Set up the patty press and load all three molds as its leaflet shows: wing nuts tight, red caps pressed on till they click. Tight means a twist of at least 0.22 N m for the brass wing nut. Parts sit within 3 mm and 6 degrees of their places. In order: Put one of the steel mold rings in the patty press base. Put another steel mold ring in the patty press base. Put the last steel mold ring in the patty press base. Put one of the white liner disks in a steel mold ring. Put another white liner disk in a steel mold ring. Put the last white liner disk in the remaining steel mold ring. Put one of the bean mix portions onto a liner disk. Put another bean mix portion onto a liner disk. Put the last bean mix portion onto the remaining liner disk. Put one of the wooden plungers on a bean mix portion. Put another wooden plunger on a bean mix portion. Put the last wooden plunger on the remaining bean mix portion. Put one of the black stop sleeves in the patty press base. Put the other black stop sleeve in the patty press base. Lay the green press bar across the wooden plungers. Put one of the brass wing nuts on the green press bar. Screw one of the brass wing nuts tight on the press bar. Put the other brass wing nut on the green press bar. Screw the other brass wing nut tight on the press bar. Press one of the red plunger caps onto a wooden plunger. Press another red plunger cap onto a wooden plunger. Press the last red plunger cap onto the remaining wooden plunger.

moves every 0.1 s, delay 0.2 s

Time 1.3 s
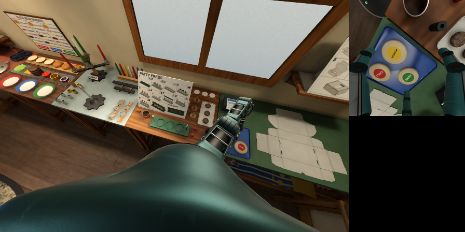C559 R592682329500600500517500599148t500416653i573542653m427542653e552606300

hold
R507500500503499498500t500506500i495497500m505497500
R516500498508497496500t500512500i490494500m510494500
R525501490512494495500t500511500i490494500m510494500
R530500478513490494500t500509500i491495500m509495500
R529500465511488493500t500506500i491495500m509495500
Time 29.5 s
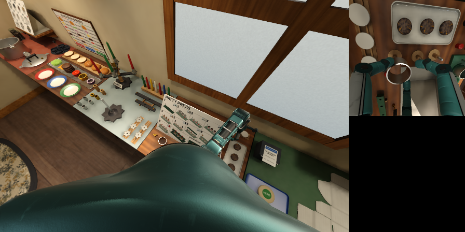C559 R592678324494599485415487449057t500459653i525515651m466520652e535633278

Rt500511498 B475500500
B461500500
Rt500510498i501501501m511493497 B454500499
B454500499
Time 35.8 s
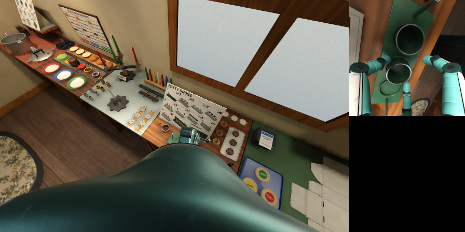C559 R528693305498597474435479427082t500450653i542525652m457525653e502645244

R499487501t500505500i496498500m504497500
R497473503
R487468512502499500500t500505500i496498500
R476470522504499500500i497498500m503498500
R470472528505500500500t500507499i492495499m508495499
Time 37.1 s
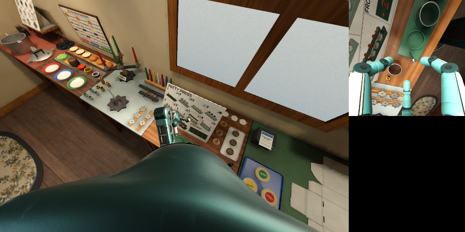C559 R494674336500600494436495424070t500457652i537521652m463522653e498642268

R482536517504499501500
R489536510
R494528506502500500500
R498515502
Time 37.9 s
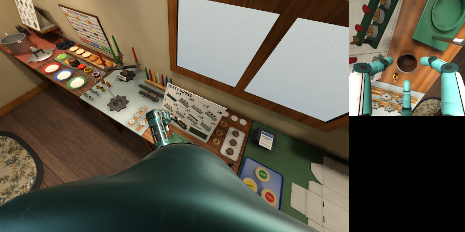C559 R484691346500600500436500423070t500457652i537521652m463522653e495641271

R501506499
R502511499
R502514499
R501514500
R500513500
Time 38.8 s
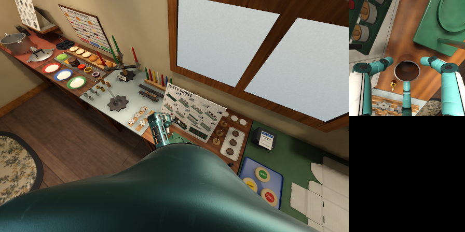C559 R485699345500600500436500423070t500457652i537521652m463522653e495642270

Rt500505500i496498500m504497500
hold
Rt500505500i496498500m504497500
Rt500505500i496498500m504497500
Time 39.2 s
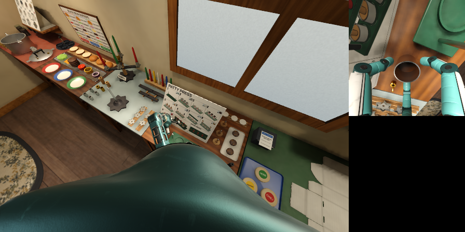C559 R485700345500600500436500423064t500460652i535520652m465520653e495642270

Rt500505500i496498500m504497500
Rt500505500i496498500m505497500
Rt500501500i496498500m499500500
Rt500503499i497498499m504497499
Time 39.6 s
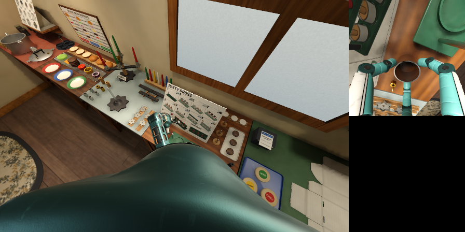C559 R485700345500600500436500423055t500465653i531518652m468518653e495642270

Rt500507498i491495498m510494497
Rt500512496i487492495m516491494
R500493499i486492495
R502480497m514492495
R505466495
R508456492
R512452487500499500500
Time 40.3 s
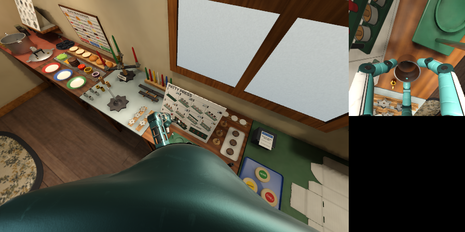C559 R485694344500600500436500423053t500466652i530517652m470517652e496642268

R516453483
R523462477499499500500
R529475470499498500500
R533491465499498500500
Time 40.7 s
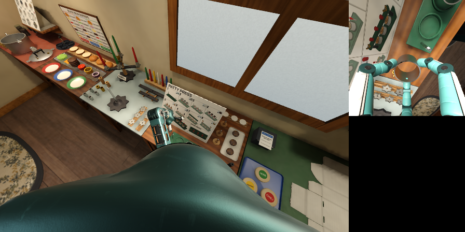C559 R490676339500600501437500422053t500466652i530517652m470517652e497642267

R534504464499498500500
R529520471500498499500
R518536482
R509541490
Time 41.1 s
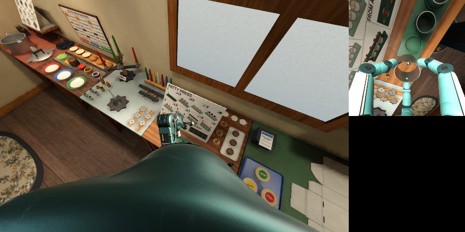C559 R505671324499600500440500420053t500466652i530517652m470517652e503645249

R504535495
R502523498500499500500
R501510499
hold
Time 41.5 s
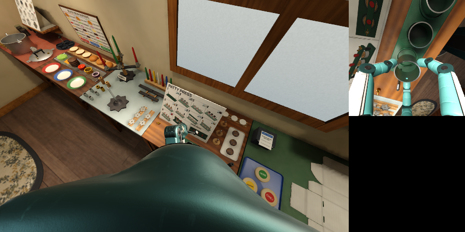C559 R509686319500600500440500420053t500466652i530517652m470517652e504645242

hold
hold
hold
hold
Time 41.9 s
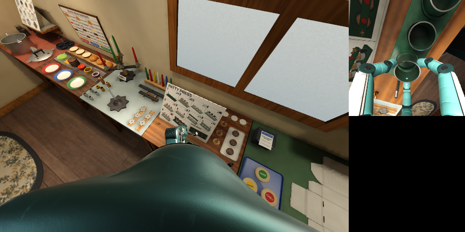C559 R510689319500600500441500419053t500466652i530517652m470517652e504645241

hold
R500505500
R500510501499500500500
R500511501
R500510501
R500508500
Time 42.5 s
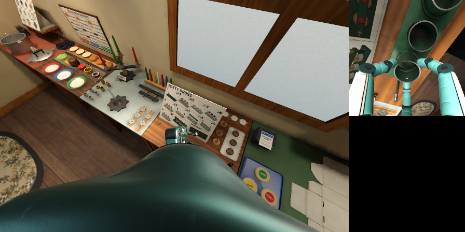C559 R510692319500600499441499419053t500466652i530517652m470517652e504645241

R500506500
R500503500
hold
hold
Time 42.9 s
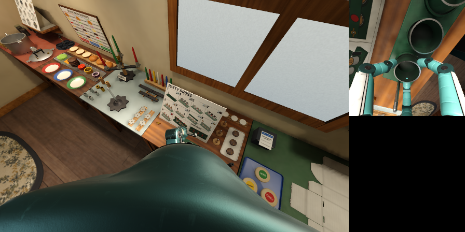C559 R510695319500600499441499419053t500466652i530517652m470517652e504645240

R500500500t500505499i493496498m507496498
Rt500499500i499500500m501500500
Ri501500500m499500500
Rt500499500i501501500m499501500
Rt500498500i502501500m498501500
Rt500497500i502501500m498501500
Rt500493500i505503500m495503500
hold
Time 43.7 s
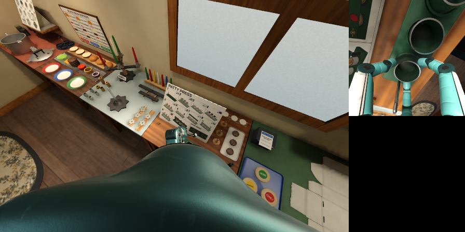C559 R510695320500600499441499419057t500464652i532519652m468519653e504645240

hold
hold
Rt500499500
hold
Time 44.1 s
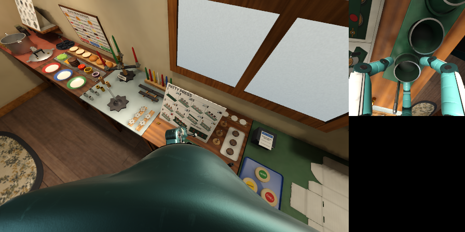C559 R510695320500600499441499419069t500457652i537521652m463521653e504645240

hold
R500488500t500497500i503502500m497502500
R500476500
R500471500
R502472498500501500500
R512478491499505500500
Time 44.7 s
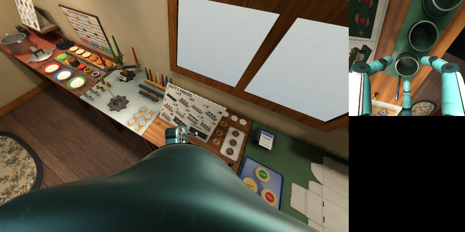C559 R510687319500600499441499419075t500454652i539523652m460523652e504645242

R523485484499509500500
R532490480500513500500
R537491480500517500500
R539492481499518499500
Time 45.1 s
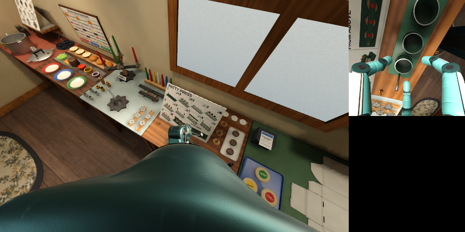C559 R517680315499600499433499426076t500454652i540523652m460523652e503645241

R540493483499517499500
R540493484500517499500
R539492483500518499500
R539492482499518499500
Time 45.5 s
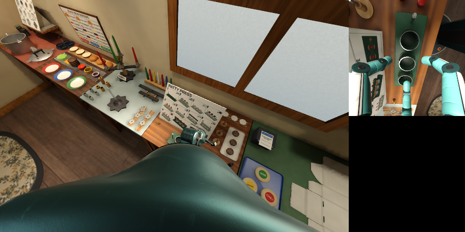C559 R536676305499600499414499449076t500454652i540523652m460523652e501645240

R540492482500518499500
R539492483500517499500
R537493483500516499500
R530494486500513499500
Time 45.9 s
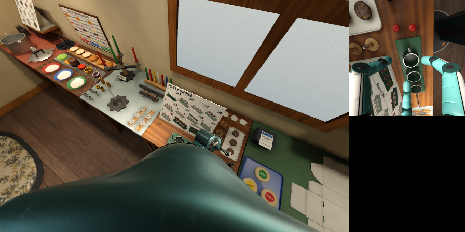C559 R551673298499600500404499471076t500454652i540523652m460523652e501645244

R522495490499510499500
R512497495499506499500
hold
R500500500
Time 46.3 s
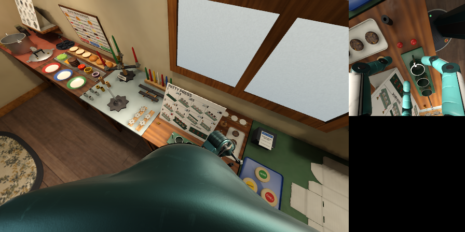C559 R563670293499600500401499489076t500454652i540523652m460523652e505645249

hold
B500500501
B500500508
B500500521
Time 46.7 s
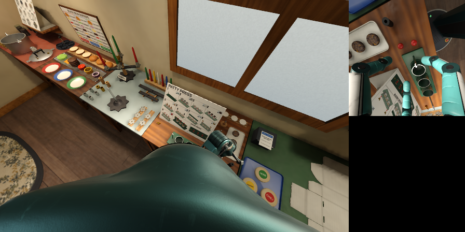C559 R563670293500600500401500489076t500454652i540523652m460523652e506645250

B500500536
R499500500 B500500548
R499500500500499500500 B500500558
R499500501 B500500566
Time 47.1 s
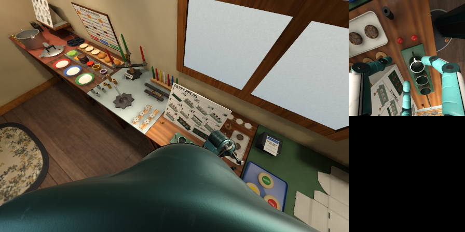C559 R563670293500600500401500489076t500454652i540523652m460523652e506645250

B500500571
B500500572
B500500570
B500500564
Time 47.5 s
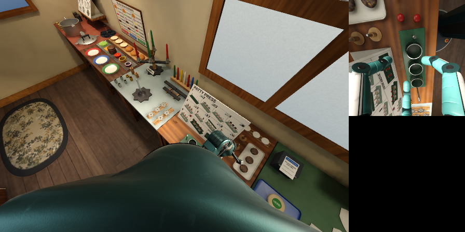C559 R563670293500600500401500488076t500454652i540523652m460523652e506645250

B500500556
B500500546
B500500532
R501500499 B500500517
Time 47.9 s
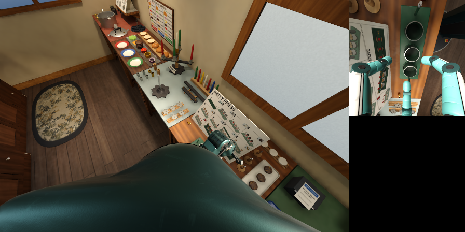C559 R563670293500600500401500488076t500454652i540523652m460523652e506645250

B501500503
B503500491
B507500480
B510500470
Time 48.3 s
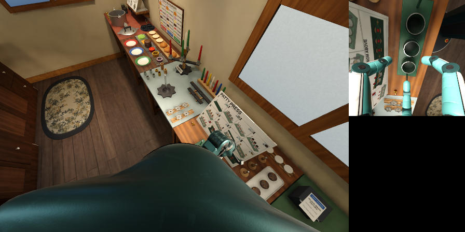C559 R563670293500600500401500488076t500454652i540523652m460523652e506645250

R501500501500501500500 B514500460
B517499451
R501500500 B520499443
B523499438
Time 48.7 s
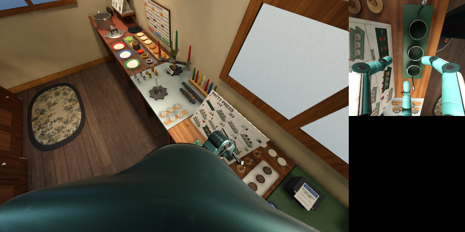C559 R564670293500600500401500489076t500454652i540523652m460523652e506645250

B525498432
B526498426
B527498425
B528498423
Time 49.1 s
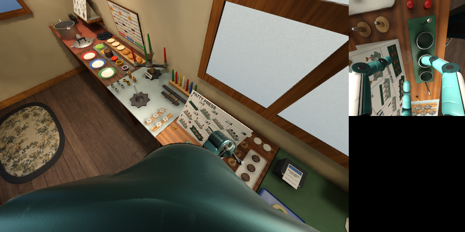C559 R564670293500600500401500489076t500454652i540523652m460523652e505645249

B528498422
B528498423
B527498426
B526498429
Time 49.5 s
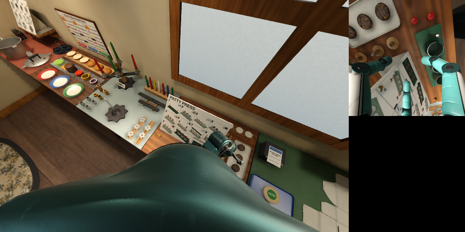C559 R564670292500600500401500489076t500454652i540523652m460523652e506645250

B524498434
B522499441
B519499449
B515499456
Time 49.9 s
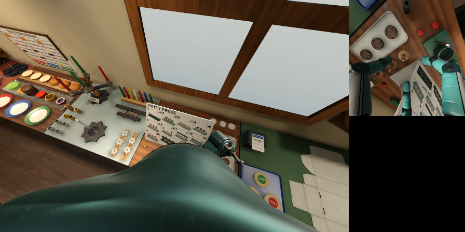C559 R563670292500600500401500489076t500454652i540523652m460523652e505645248

B512499465
B509499476
B505500486
R499500500
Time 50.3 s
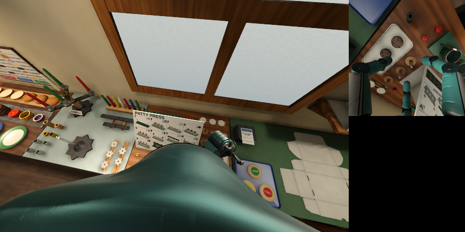C559 R563670292500600500401500489076t500454652i540523652m460523652e505645249

hold
hold
hold
hold
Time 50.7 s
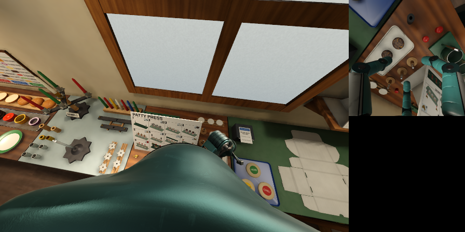C559 R563670293500600500401500489076t500454652i540523652m460523652e506645250

R499503512501497502500
R497506525503494504500
R495509536504492505500
R494511543505490506500
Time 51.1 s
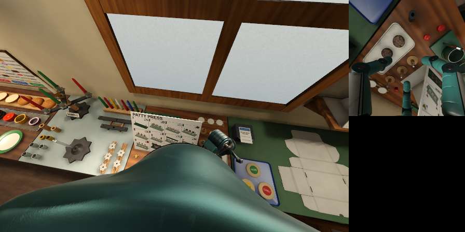C559 R563671298497600502401497485076t500454652i540523652m460523652e507645252

R493511547505490507500
R492510548505490507500
R492510547506489508500
R492510547507489508500
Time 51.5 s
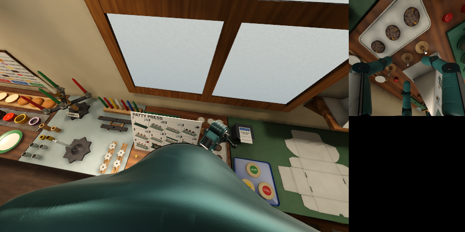C559 R559676318486599507405489470076t500454652i540523652m460523652e513643261

R492510547507490508500
R491510547506490508500
R491510548507489508500
R491511547507490509500
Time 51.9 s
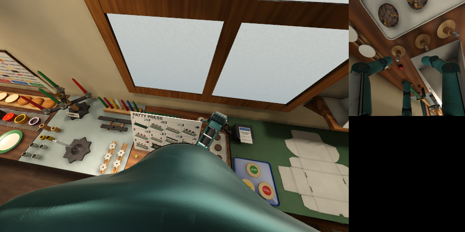C559 R555681339472595512414480453076t500454652i540523652m460523652e520640272

R492513544507490509500
R493516539508490509500
R496518527507493507500
R500517515506495505500
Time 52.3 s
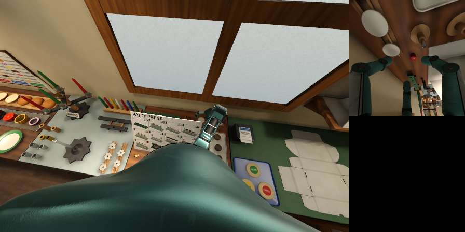C559 R551686357459590514424475440076t500454652i540523652m460523652e525635281

R501510506
R501503501502500501500
hold
hold
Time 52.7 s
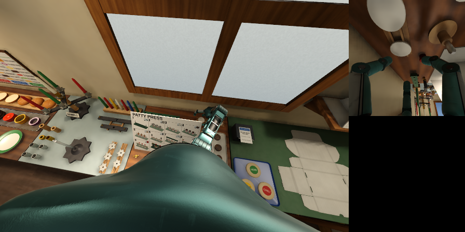C559 R550691363452586517430474433076t500454652i540523652m460523652e529631286

hold
R503502504
R505505507
R505508507
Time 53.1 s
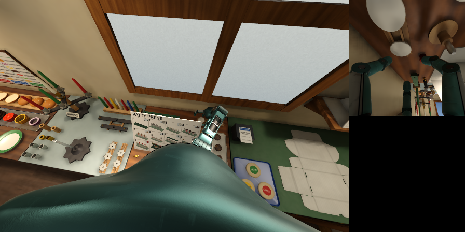C559 R551692363451586518430474433076t500454652i540523652m460523652e530630287

R504510506
R503511503
R501511501
R500510500
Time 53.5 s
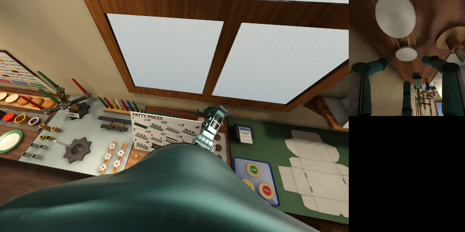C559 R552695366451585518430474433076t500454652i540523652m460523652e532628290

R500508500
hold
R500501500
hold
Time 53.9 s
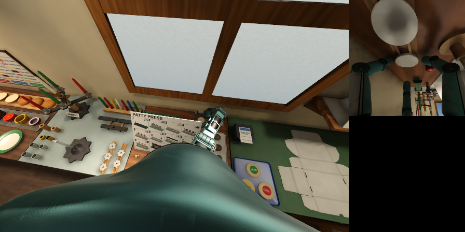C559 R552699366451585518430474433076t500454652i540523652m460523652e533626291

hold
Rt500503500i498499500m502499500
Rt500508500i493496500m507496500
Rt500501500i498499500m502499500
Rt500505499i493496499m507496499
Rt500504500i497498500m503498500
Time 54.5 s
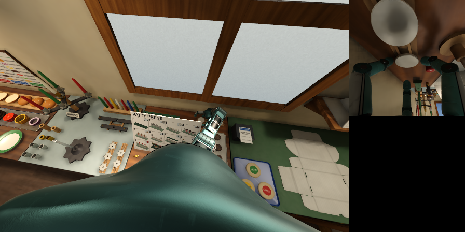C559 R552699366451586518430474433067t500459652i536521652m463521653e533627291

Ri496498500m504498500
Rt500503500i497499500m503498500
Ri496498499m504498499
Rt500505499i492495498m507496498
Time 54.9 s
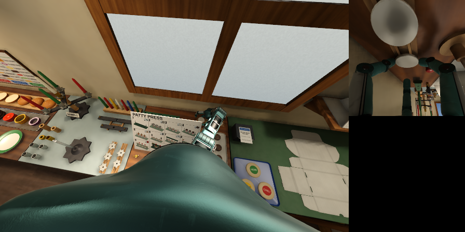C559 R552699366451586518430474433059t500462652i533519652m468519652e533627291

Rt500508498i489494497m509495497
R500498499
R498488497t500510497i489493497m507496498
R496477494t500510498
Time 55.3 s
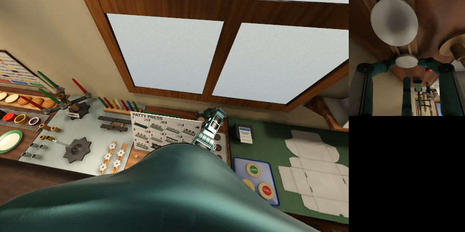C559 R552699366451586518430474433050t500463652i531518652m476514650e533627291

R491468493499500497500t500509498i490494497m501499500
R486463491498500494500t500507499i492495498m498501501
R481457492498502491500t500505499i494496499m496503502
R478453493499503489500t500504499i496497499m495503502
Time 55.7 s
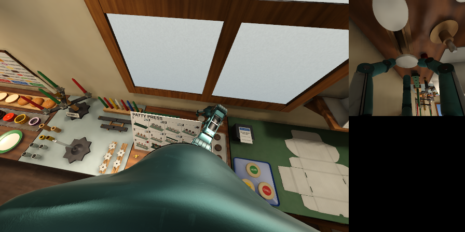C559 R550688363455587517429476434047t500463652i531518652m480512649e529631287

R476452493499503488500t500503499i497497499m495503501
R476452493498503488500i497498499m496503501
R476452492499503489500t500503500
R477452491500503489500t500505499i494496499m501499500
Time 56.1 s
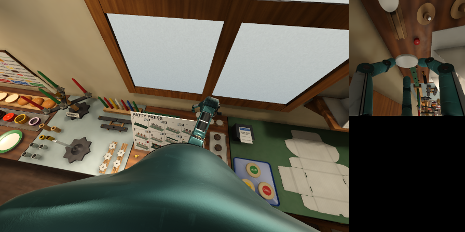C559 R540665359474595518422490438053t500463652i532518652m474515651e518636282

R477453488500503489500t500509498i490493497m506496498
R476453486500503490500
R475457481502503490500t500507498i492494498m503498499
R473463475503503490500t500505499i494496499m498501501
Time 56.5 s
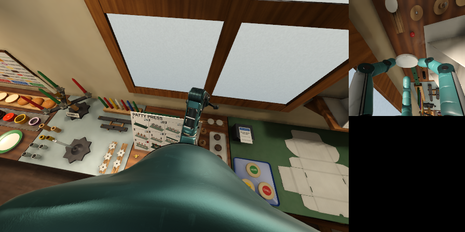C559 R531647355490597520418503442050t500463652i531518652m476514650e513636284

R471471467504503490500t500504499i495496499m496502502
R469480462504504490500t500503499i496497499m495503502
R467492460502505491500i497497499
R466504461501505493500t500503499i497497499m497502500
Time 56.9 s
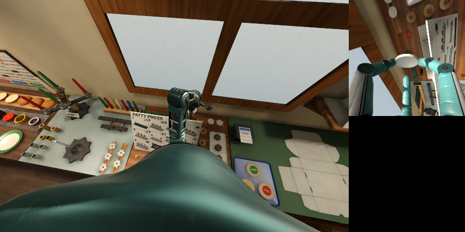C559 R520632342506596527417520448051t500463652i532518653m475514651e504636285

R469518463500505496500i498498499m498501500
R474530466500505499500i496497499
R482538469500505503500t500506499i493495498m504498499
R489542470499505507500t500509498i489493497m507496498
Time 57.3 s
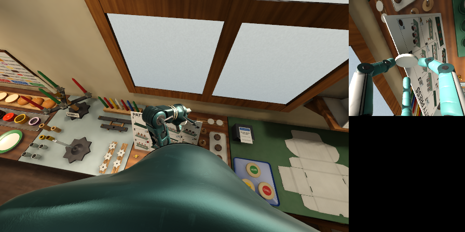C559 R507636326516594529415529455055t500463652i532519653m472516652e495641271

R491542470498505511500i489492497m507496498
R490540469499505512500t500507498i491494497m503498499
R490534471499504511500t500505499i493495498m498501501
R492526476499504509500t500504499i495496498m496502501
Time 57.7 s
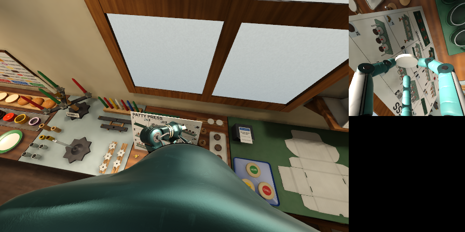C559 R500656310506596528408516463049t500464652i531518652m478513650e506645243

R495514486499502506500t500503499i496497499m495503501
Ri497497499m496502501
Rt500503499i497497499m497502501
Rt500505499i495496499m500500501
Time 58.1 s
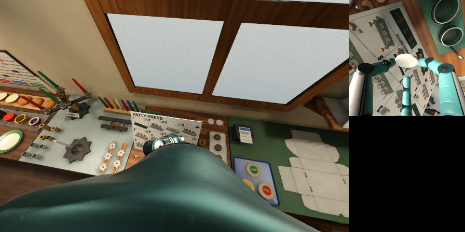C559 R497663304498596527406508466053t500463652i531518652m474515651e511644234

Rt500507499i492494498m504498499
Rt500508498i491494497m505497498
Rt500507499i492494498m503498499 B497500500
Rt500505499i495496499m499500500 B490500500
